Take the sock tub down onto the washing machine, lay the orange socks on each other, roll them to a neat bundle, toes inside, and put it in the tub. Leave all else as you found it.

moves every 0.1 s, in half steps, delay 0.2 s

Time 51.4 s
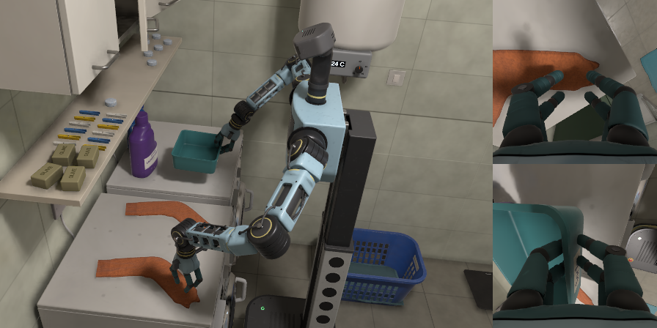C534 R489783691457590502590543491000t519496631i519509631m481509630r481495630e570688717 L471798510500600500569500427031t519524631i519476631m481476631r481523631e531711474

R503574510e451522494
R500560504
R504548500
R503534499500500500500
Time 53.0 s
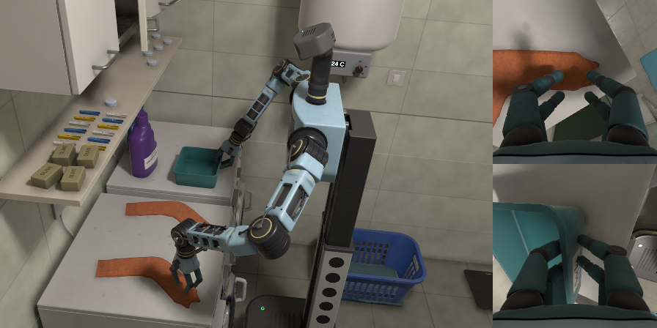C534 R490804695457590502590543491002t519493631i519511631m481510630r481492631e557695715 L471798510500600500569500427031t519524631i519476631m481476631r481523631e531711474

R503498499i500517500m500518500r500480500
Rt500487500i500510500m500510500r500487500
Rt500496500
hold
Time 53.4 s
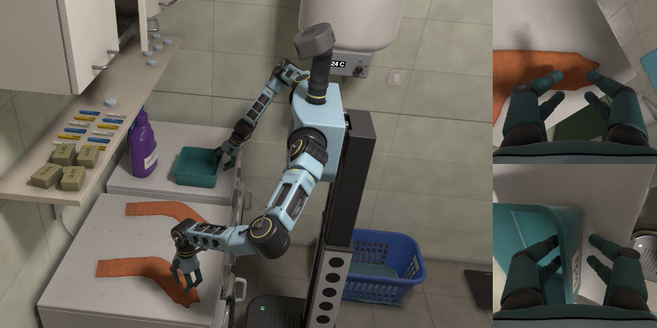C534 R490805695457590502590543491040t519472631i519529631m481529631r481473631e557695715 L471798510500600500569500427031t519524631i519476631m481476631r481523631e531711474

hold
R502496501
R502486501501500498500 L503502499
R502472501502500494500 L503508499
R500452500502500490500 L504514500
R501434498501500487500 L504518500
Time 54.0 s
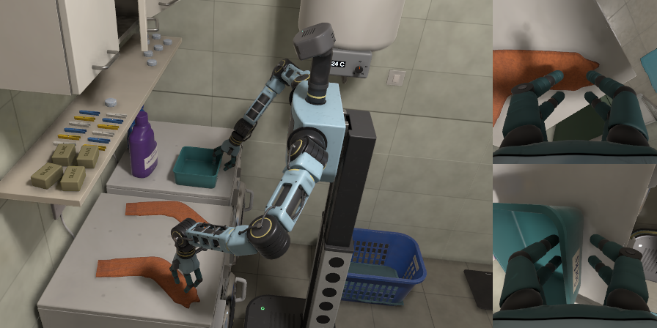C534 R490804695457590502590543491043t519470631i519529631m481529631r481471631e558695715 L471798510500600500569500427031t519524631i519476631m481476631r481523631e531711474

R499422497500500483500 L505522498
R495416496500500478500 L505526498
R486410492499500474500 L504528500
R475406488497498469500 L504530500
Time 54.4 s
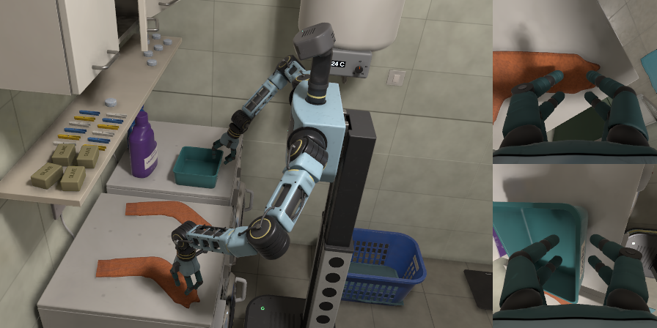C534 R490794696464593503593537491043t519470631i519529631m481529631r481471631e562691716 L472801510500600500569500427031t519524631i519476631m481476631r481523631e531712475

R467402485497498464500 L503532499
R462404483496500462500 L503532499
R466414482497500464500 L502528501
R474432485496500471500 L503522499
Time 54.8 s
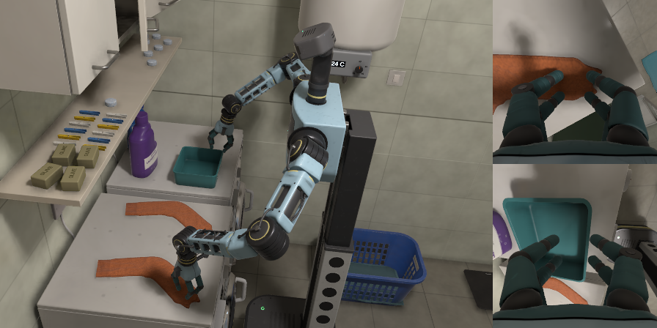C534 R486778694480598502598520491043t519470631i519529631m481529631r481471631e561688716 L472807510500600500569500427031t519524631i519476631m481476631r481524631e530715476

R483456489498500482500 L503514499
R493478495499500491500 L503506499
L503506499500498500500
hold
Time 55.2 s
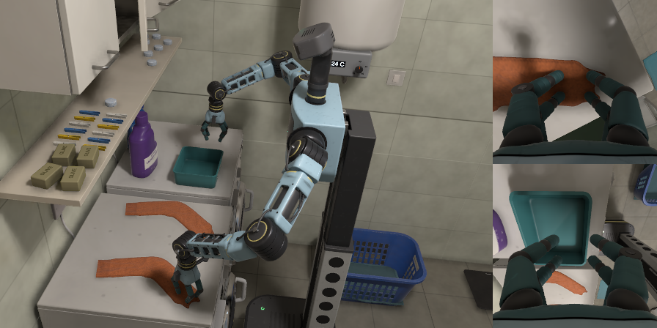C534 R482765692498600500600502491043t519470631i519529631m481529631r481471631e552686715 L472811510500600500569500427031t519524631i519476631m481476631r481524631e530717478

Lt500501500r500501500
L503506499500500500500
hold
Li500499501
R499500497e494494500 Lm500499501
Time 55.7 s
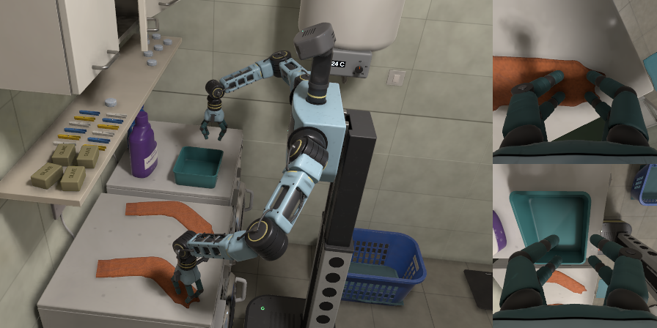C534 R481764692500600500600500491043t519470631i519529631m481529631r481471631e551686714 L472811510500600500569500428031t519524631i519477631m481476631r481524631e530717478

R497500497 Li500498501
Lr500501500
hold
hold
Rt500494500i500506500m500507500r500493500 Lt500496500i500504500m500504500r500496500
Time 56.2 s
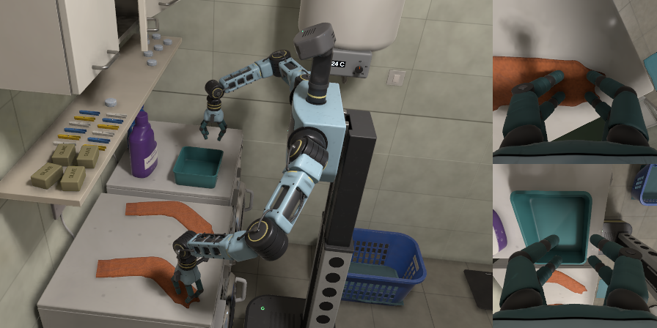C534 R481765691499600500600500491043t519470631i519529631m481529631r481471631e550685714 L472811510500600500569500428031t519524631i519477631m481477631r481524631e530717478

Rt500482500i500518500m500518500r500481500 Lm500505500
Rt500475500i500526500m500526500r500474500 Lt500495500i500505500r500495500
L503504497t500496500i500504500m500505500r500495500
Lt500496500i500504500m500505500r500495500
Lt500496500i500504500
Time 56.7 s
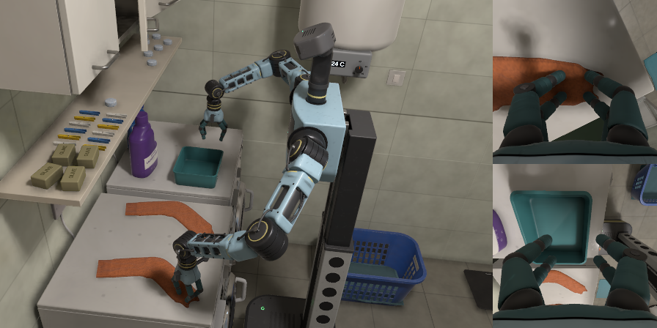C534 R481765691500600500600500491070t519456631i519542632m481542631r481458631e550685714 L472811510499600500569500428025t519521631i519480631m481480631r481521631e530717478

Lt500496500i500504500m500504500r500496500
Lt500496500i500504500m500504500r500496500
Lt500496500i500504500m500504500r500496500
Lt500496500i500499500m500504500r500496500
Lt500496500m500504500r500496500
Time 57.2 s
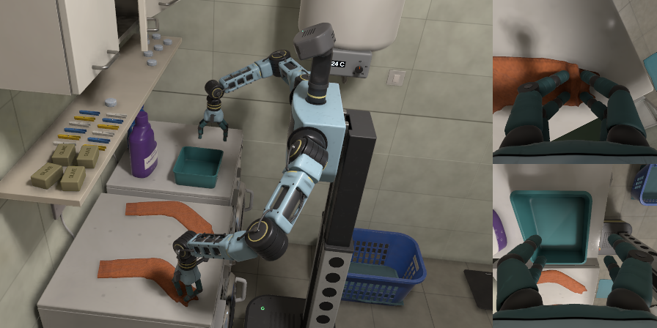C534 R481765691500600500600500491094t519445631i519555631m481555631r481445631e550685714 L472811510500600500569500428012t519514631i519485630m481486631r481515631e530717478

Lt500501500m500504500r500496500
Lm500504501r500496501
Lt500492496i500513495m500513494r500487494
Lt500481491i500528486m500526484r500474484
Lt500474485i500537476m500534473r500465473
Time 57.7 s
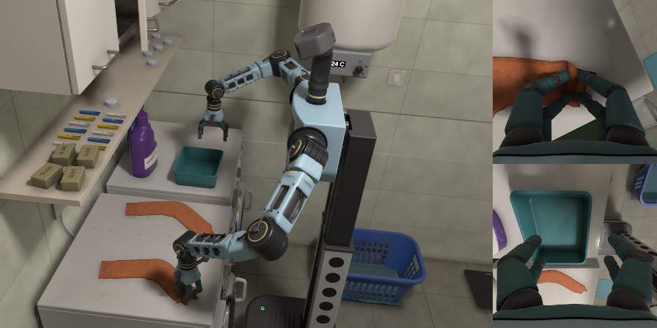C534 R481765691500600500600500491094t519445631i519555631m481555631r481445631e550685714 L472811510500600500569500428011t518512630i519485630m481491631r481509631e530717478

Lm500534474
hold
R503498499
L503500499
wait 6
L500500500
L499494504503500503500
L495484507505500504500
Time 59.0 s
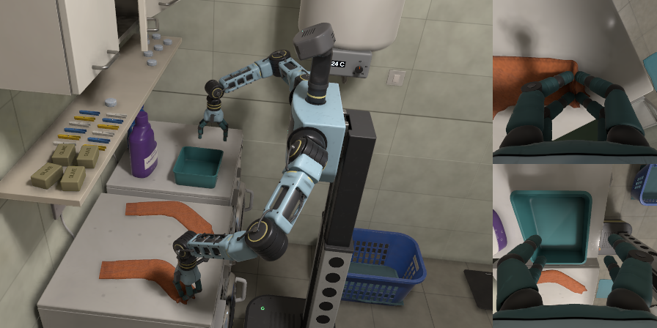C534 R481764691500600500600500491094t519445631i519555631m481555631r481445631e550685714 L472811510500600500569500428000t518507629i519491628m481493630r481508630e530717478

L490470515510498508500
L482454523514498514500
L474438528517494517500
L468426537520492521500
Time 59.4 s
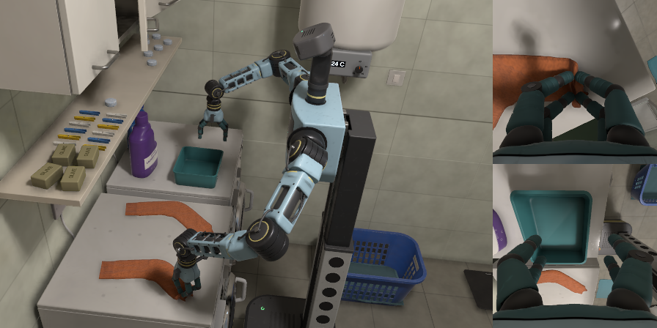C534 R481764691500600500600500491094t519445631i519555631m481555631r481445631e550685714 L470808512496600503570505428000t518507629i519491628m481493630r481508630e530716477

L462412543521486523500
L458404548522482526500
L454396551521480528500
L454394551521480528500e501470487
